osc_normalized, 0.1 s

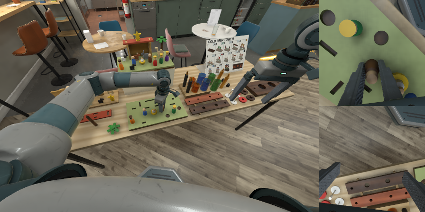R 479 -353 280, 0 0 -100, 0 100 0, 128. L 556 35 40, 0 1 -100, -95 31 0, 27. Base. Camera 129 6 639, 60 7 -80, 11 -99 0

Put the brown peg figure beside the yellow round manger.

[0.000, 0.000, 0.000, 0.000, 0.000, 0.000, -1.00, 0.000, 0.000, 0.000, 0.000, 0.000, 0.000, 1.00, 0.000, 0.000, 0.000]
